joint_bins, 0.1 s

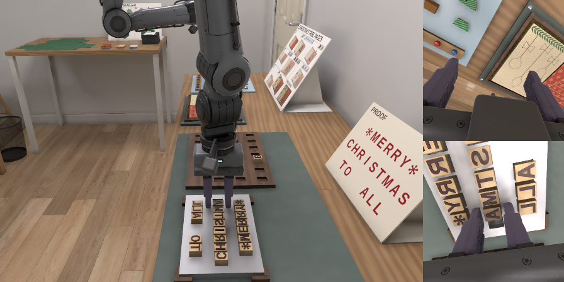R joints 16 85 -95 100 -12 -14 24, 107 -520 39, 0 0 -100, -93 36 0, 30. L joints -6 1 -2 107 3 -101 -1, 395 242 148, 0 0 -100, 0 -100 0, 94. Torso joints 695. Base. Camera -122 -1081 465, 32 84 -43, 93 -36 -1

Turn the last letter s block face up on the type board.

129 133 129 135 126 126 125 82 128 128 128 128 128 128 128 255 128 128 128 128
